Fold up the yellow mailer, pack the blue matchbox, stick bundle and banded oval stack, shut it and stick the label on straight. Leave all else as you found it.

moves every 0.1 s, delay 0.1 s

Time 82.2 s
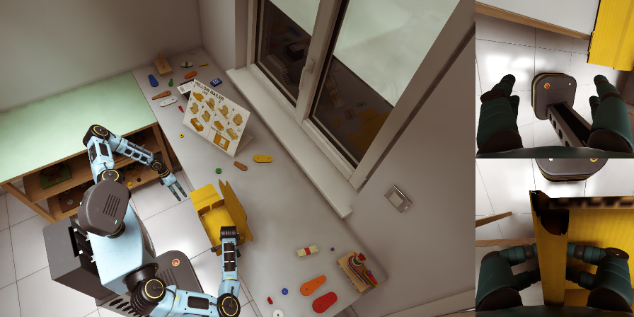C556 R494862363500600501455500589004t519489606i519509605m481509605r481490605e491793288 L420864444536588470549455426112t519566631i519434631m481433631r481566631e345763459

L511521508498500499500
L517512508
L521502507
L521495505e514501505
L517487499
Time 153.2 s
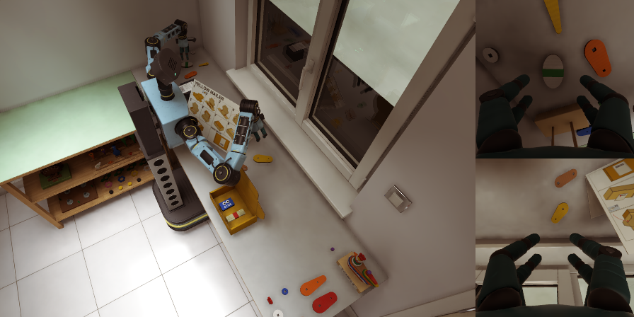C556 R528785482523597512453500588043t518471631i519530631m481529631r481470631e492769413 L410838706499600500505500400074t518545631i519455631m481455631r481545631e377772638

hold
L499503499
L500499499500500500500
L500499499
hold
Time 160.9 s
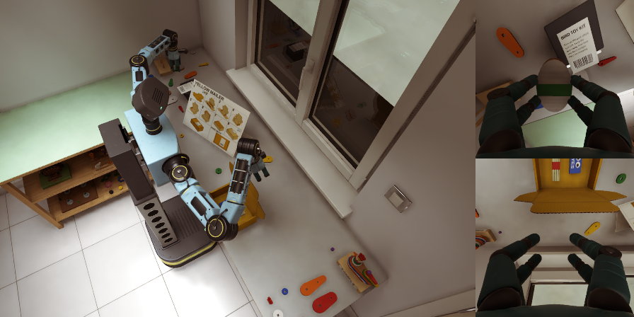C556 R525770413523597512452500588043t518471631i519530631m481529631r481470631e489753348 L406812638500600500506500400044t519529631i519469631m481471631r481528631e374756573

B463439500
B464439501
B465441501
B466443500
B467446500
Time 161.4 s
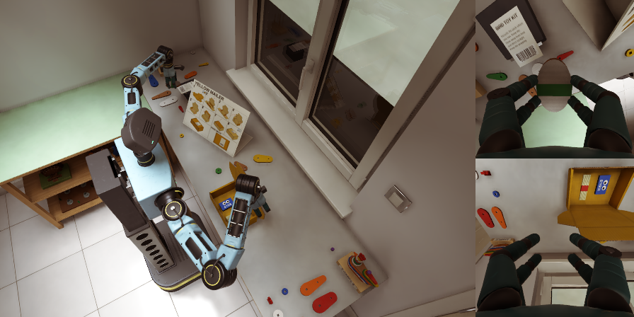C556 R524770375523597512452500588043t518471631i519530631m481529631r481470631e488753309 L404812600500600500506500400044t519529631i519469631m481471631r481528631e372756534

B469449500
B472453500
B475458500
B478463500
B481468500
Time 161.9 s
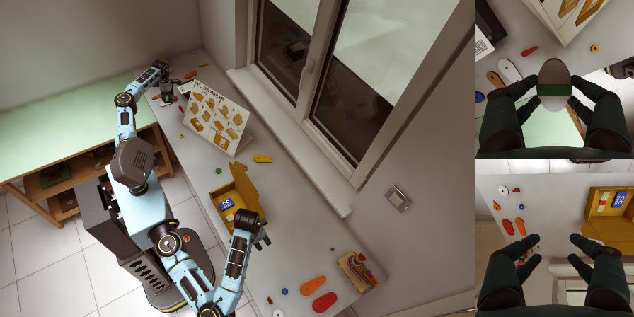C556 R523770345523597512452500588043t518471631i519530631m481529631r481470631e486753278 L402811570500600500506500400044t519529631i519469631m481471631r481528631e371755503

B485474500
B488480500
B492487500
B496493501
hold
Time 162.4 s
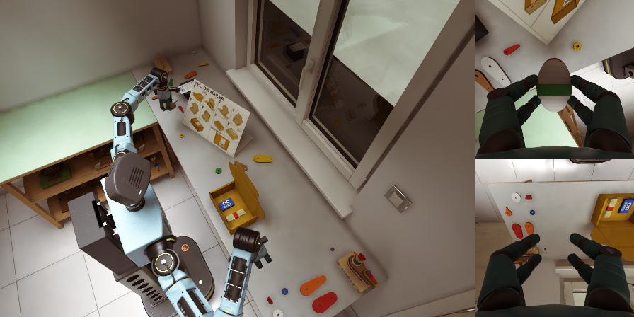C556 R522770331523597512452500588043t518471631i519530631m481529631r481470631e486753263 L402811556500600500506500400044t519529631i519469631m481471631r481528631e370755488

hold
hold
hold
hold
hold
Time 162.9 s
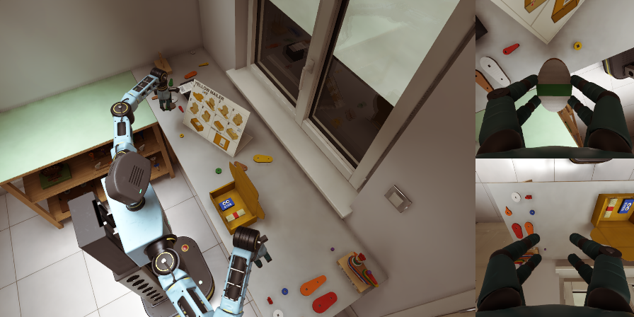C556 R522770332523597512452500588043t518471631i519530631m481529631r481470631e486753263 L401812557500600500506500400044t519529631i519469631m481471631r481528631e370756487

hold
hold
L511501480500498500500
L523503461500497500500
L532504447500496500500
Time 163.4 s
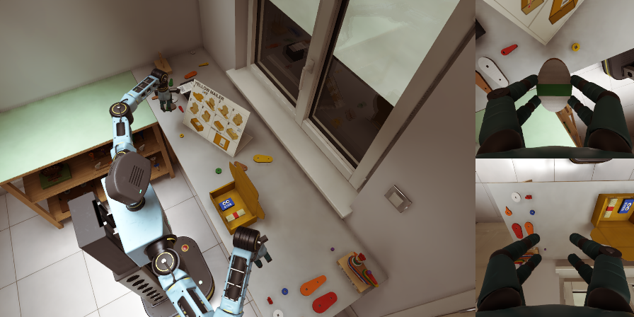C556 R522770332523597512452500588043t518471631i519530631m481529631r481470631e486753263 L403812555500600500507500400044t519529631i519469631m481471631r481528631e368756487

L534504444500495499500
L534505443499495499500
L534505444499495499500
L534505444499495500500
L534505444499495500500
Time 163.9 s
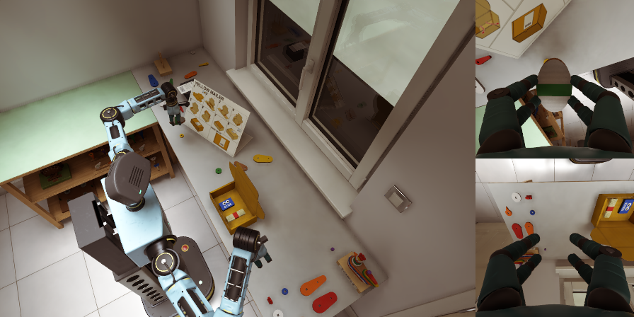C556 R522770332522597512452500588043t518471631i519530631m481529631r481470631e486753263 L419815529500600501515501401044t519529631i519469631m481471631r481528631e358759483

L534505444499495499500
L534505444499495499500
L534505444499495499500
L534505444498495499500
L534505444498495499500
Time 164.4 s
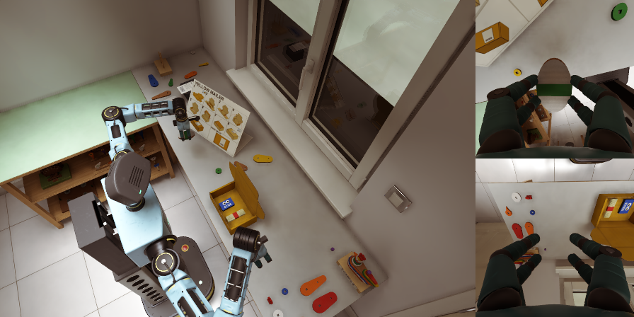C556 R522770332523597512452500588043t518471631i519530631m481529631r481470631e486753263 L434818505500600501522501403044t519529631i519469631m481471631r481528631e360759483

L534505444499495499500
Re500501500 L534505444499495500500e533490510
L534506444499495500500e539487510
L534505444499495500500
L534505444499495499500
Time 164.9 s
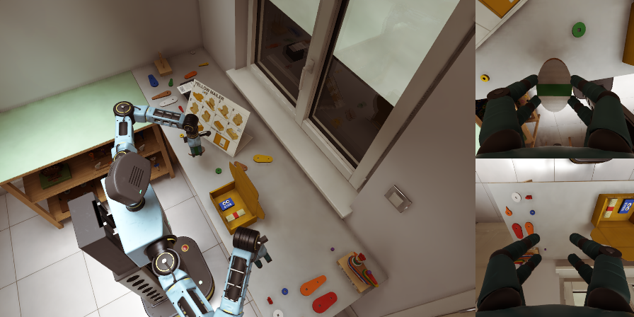C556 R522770332523597512452500588043t518471631i519530631m481529631r481470631e486754263 L449820480499600501530501405044t519529631i519469631m481471631r481528631e372756488

L534505444499495499500
L534506444500495499500
L534506444500495499500
L534505444499495499500e559493491
L534505444499495499500e560495486
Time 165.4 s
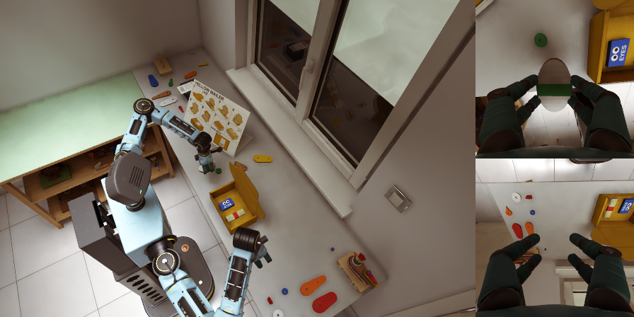C556 R522770332523597512452500588043t518471631i519530631m481529631r481470631e486754263 L465823455499600501537501407044t519529631i519469631m481471631r481528631e396752489

L534505445499495499500e558496482
L534506444499495499500e559500476
L534506444499495499500
L533505444500495499500
L531505448500496499500
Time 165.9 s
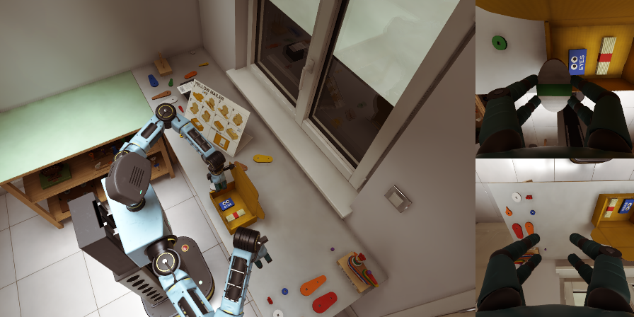C556 R522770332523597512452500588043t518471631i519530631m481529631r481470631e486753263 L480826431499600501545501410044t519529631i519469631m481471631r481528631e422750480

L521503463499497498500
hold
L502500495
hold
hold
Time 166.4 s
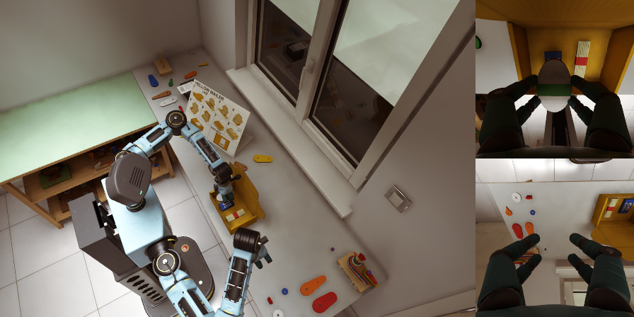C556 R522770332523597512452500588043t518471631i519530631m481529631r481470631e486753263 L487827419500600500548500412044t519529631i519469631m481471631r481528631e434752471

hold
hold
L499499501
hold
hold
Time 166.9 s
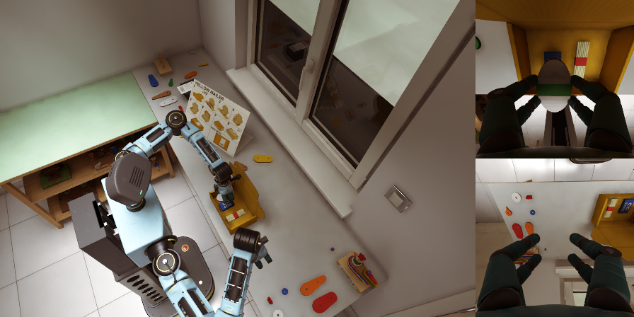C556 R522770332522597512452500588043t518471631i519530631m481529631r481470631e486753263 L487827419500600500548500412044t519529631i519469631m481471631r481528631e434752471

hold
hold
L503521504
L507543508
L507555508
L503554505
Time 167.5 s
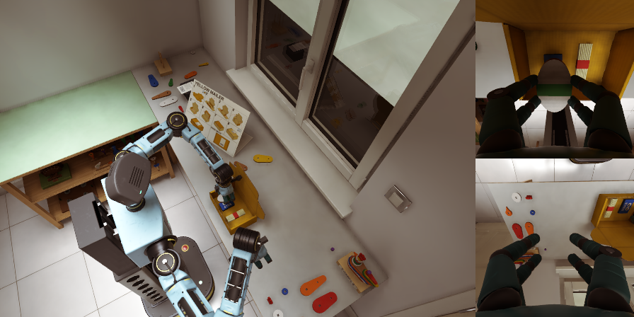C556 R522770332523597512452500588043t518471631i519530631m481529631r481470631e486753263 L489833420500600500548500412044t519529631i519469631m481471631r481528631e435755470

L500544502
L498533500
L498519500
hold
hold
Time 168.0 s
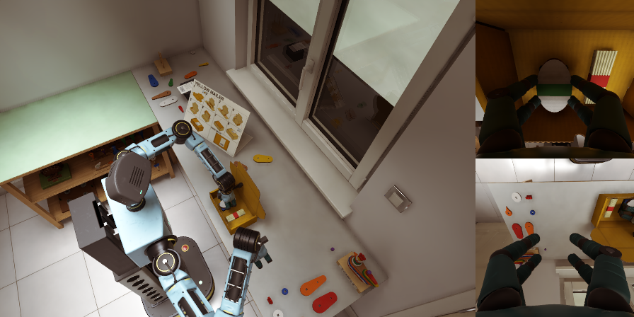C556 R522770332523597512452500588043t518471631i519530631m481529631r481470631e486753263 L490852421500600500548500412044t519529631i519469631m481471631r481528631e438765468

hold
L499500501t500491499i500515497m500515496r500486497
Lt500497500i500505499m500505499r500495499
Lt500501500i500499500m500499500r500501500
Lt500503500i500497500m500497500r500503500
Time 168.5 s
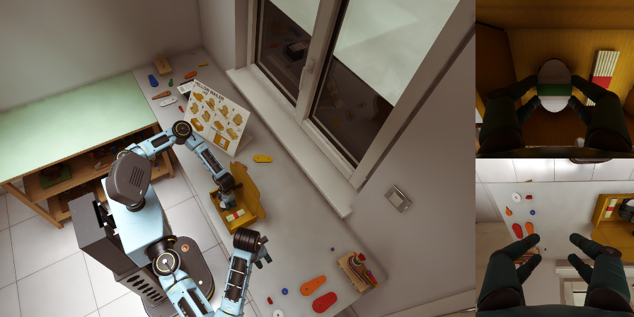C556 R522770332522597512452500588043t518471631i519530631m481529631r481470631e486753263 L490852421500600500548500412045t519530631i519469631m481471631r481529631e437765468

Lt500505500i500495500m500495500r500505500
Lt500510500i500490500m500490500r500511500
Lt500508500i500492500
Lt500505500i500496500m500494500r500506500
Lt500501500m500498500
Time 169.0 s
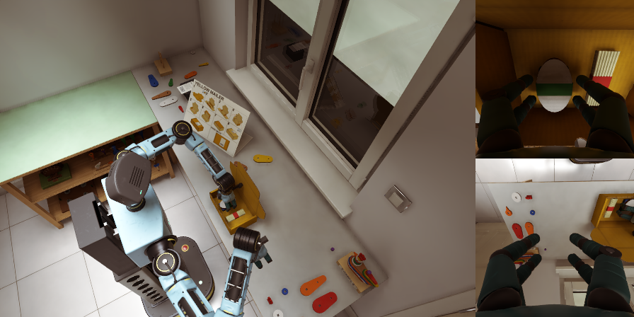C556 R522770332522597512452500588043t518471631i519530631m481529631r481470631e486753263 L490852421500600500548500412064t519540631i519459631m481461631r481539631e437765468

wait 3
L499483500e502488500
Re500500500 L499466500e499480503
L498454499
L496452499
L492453497500500501500
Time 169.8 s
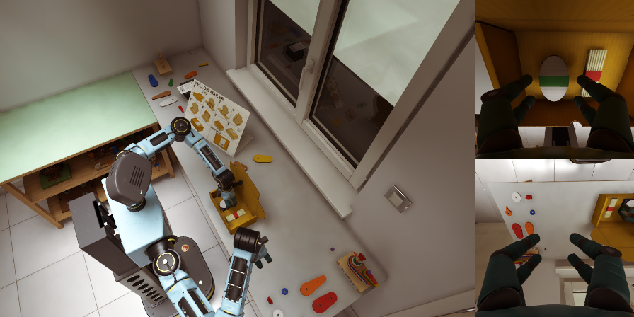C556 R523770332522597512452500588043t518471631i519530631m481529631r481470631e486753263 L490843421501600500548500412065t519540631i519459631m481460631r481540631e437759469

L490456496
L492470496
L495485498
hold
hold
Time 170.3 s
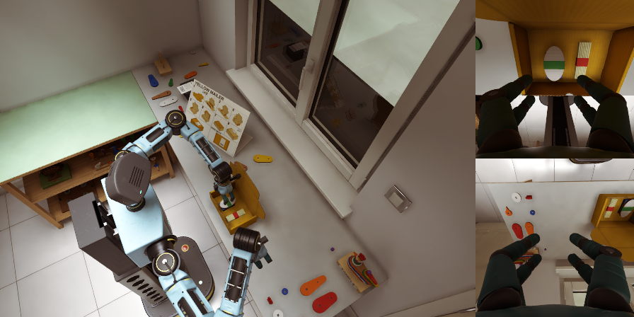C556 R522770332522597512452500588043t518471631i519530631m481529631r481470631e486753262 L487827420500600500548500412065t519540631i519459631m481460631r481540631e434752471

hold
R500504510500493501500t500501500i500498500m500498500r500503500 L496494505500492501500t500488500i500512500m500512500r500488500
R501509520499485503500t500506499i500491498m500491498r500509498 L492488510500485503500
R503512527499480504500t500502500i500497500m500497500r500503500 L490484514499479504500t500488500i500512500m500512500r500488500
R503513529499479504500t500507499i500490498m500490498r500510498 L489484515499478504500t500498499i500504499m500504499r500496499
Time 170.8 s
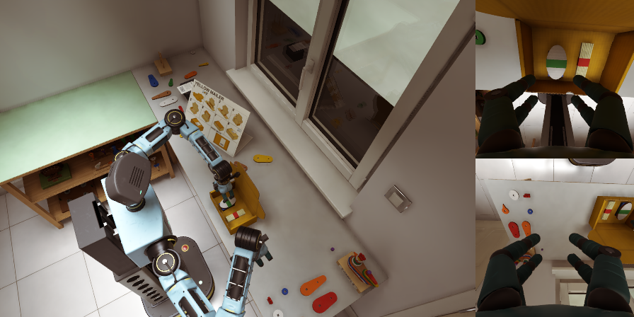C556 R523771335520597514446499584039t518472631i519527631m481527631r481473631e488753264 L486825421499600500555501416049t519532631i519467631m481467631r481532631e433751472

R503513529500479503500t500501500i500498500m500498500r500503500 L490484515499478504500t500493499i500511498m500511498r500490498
R502513528500479503500t500499501i500502501m500502501r500498501 L489483515499478504500t500498500i500504500m500503500r500496500
R502513527499478503500 L489483514499478505500t500493499i500509498m500509498r500490498
R503513528499479504500 L489483515499478505500t500501501i500498501m500498501r500502501
R503513529499479504500e517501523 L489484515499477505500
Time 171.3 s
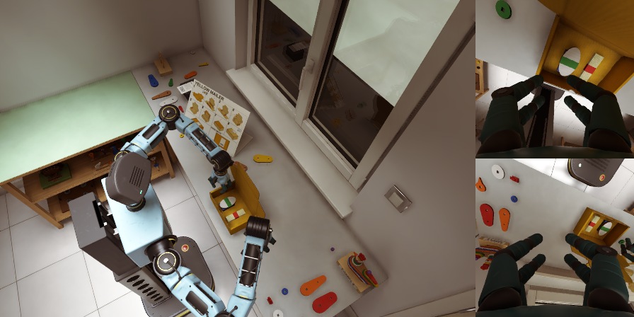C556 R525778347509598517421496561034t518474631i519524631m481524631r481476631e496755272 L482818428493600497580504440031t519524631i519477630m481477630r481522630e427748477

R503513529500479504500r500499500 L489484515499477505500r500505501e486492507
R503513528500479503500 L490484516499478504500e488491505
R503513528500479503500 L492484516499478504500
R503513528500479503500 L495485517499478505500m500499500
R503513528499479504500 L499485518499478505500
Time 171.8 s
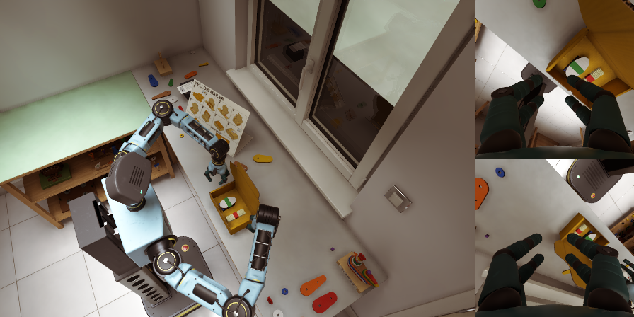C556 R527784360496599516406491532036t518474631i519526631m481525631r481474631e504756283 L478811434489599492595509471035t519526631i519474631m481475631r481525631e420745480

R503513528499479504500 L502485520499478505500
R503513529499479503500 L505485521500478504500
R503513528500479503500 L508486522500478504500
R503513528500479503500 L511486522500478504500
R503513528500479503500 L514487523499478504500
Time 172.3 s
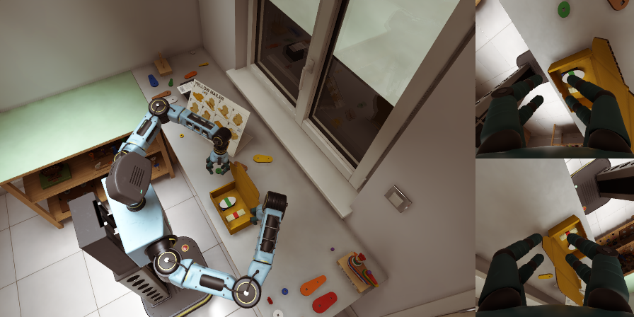C556 R528790373485598512401485500036t518474631i519526631m481525631r481474631e510758298 L479804443485598486599515505035t519526631i519474631m481474631r481526631e417744481

R503513528500479503500 L516487524499478504500
R503513528500479503500 L517487524499478504500
R503514528499479503500 L519489521500478504500
R503514528499479503500 L529497512500481503500
R503512527499481503500 L537505502500486502500
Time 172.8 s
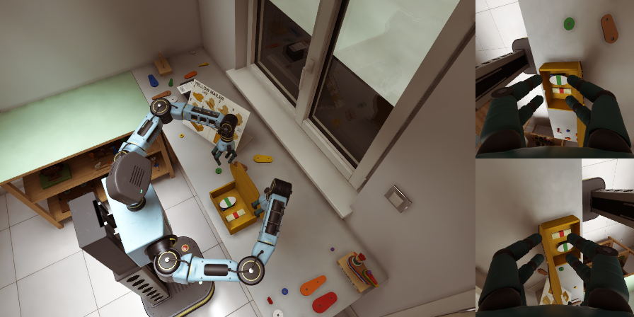C556 R530796386476597504408478468036t518474631i519526631m481525631r481474631e513760315 L487798454485597479590522538035t519526631i519474631m481474631r481526631e420743480

R502508518500487502500 L530507497500492501500
L516504496
hold
hold
hold
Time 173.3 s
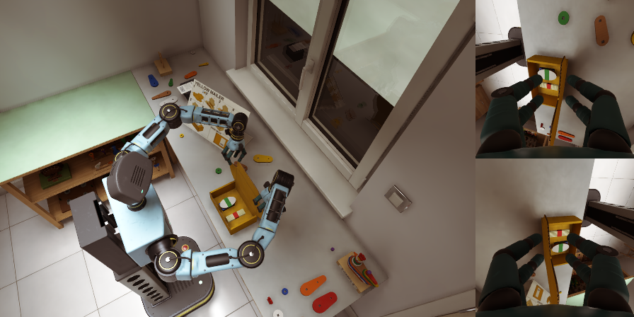C556 R531800393472596499416475452036t518474631i519526631m481525631r481474631e512760326 L498800454485596476583525549035t519526631i519474631m481474631r481526631e429744474

L499500500
R500500500
R498510499500501500500 L499511499500499500500
R494529496500504501500 L497529498500498501500
R493543495500505501500 L497543498
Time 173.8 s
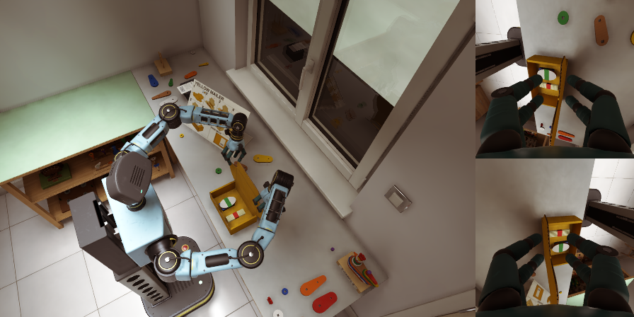C556 R531801393472596499416475452036t518474631i519526631m481525631r481474631e512761326 L498801454486596477583525550035t519526631i519474631m481474631r481526631e429745474

R496546496e499518493 L498546499e503517500
R498535498 L499535499
R498519499 L498519499
hold
hold
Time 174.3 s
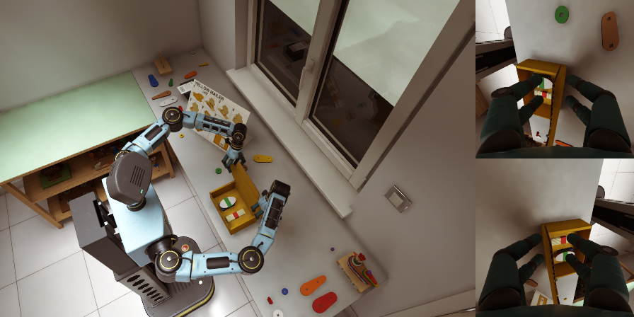C556 R530817392471596500414474456036t518474631i519526631m481526631r481474631e512768323 L497817454485596476582526551035t519526631i519474631m481474631r481526631e430751475

hold
hold
Rt500506500i500495500m500495500r500505500 Lt500494500i500505500m500505500r500495500
R499499499500501500500
R498499499500502500500t500506500i500495500m500495500r500505500 Lt500494500i500505500
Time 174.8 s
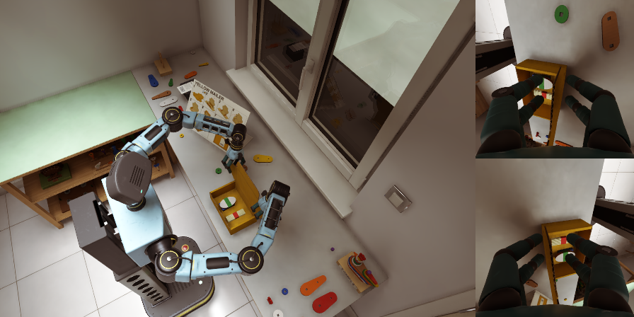C556 R530817392472596500414474456031t518477631i519524631m481524631r481476631e512768323 L497818454485596476582525551031t519523631i519476631m481476631r481524631e430751475

Rt500506500i500495500m500495500r500505500 Lt500494500i500505500m500505500r500496500
R498500499500502500500t500506500i500495500m500495500r500505500 Lt500494500i500505500m500505500r500496500
R498500498500503500500t500506500i500495500m500495500r500505500 L499499500500499500500t500494500i500505500r500496500
R498500498499506500500t500506500i500495500m500495500r500505500 L498499499500496500500t500494500i500505500m500505500r500496500
R497499498499509500500t500506500i500495500m500495500r500505500 L497499498500493500500t500494500i500505500m500505500r500496500
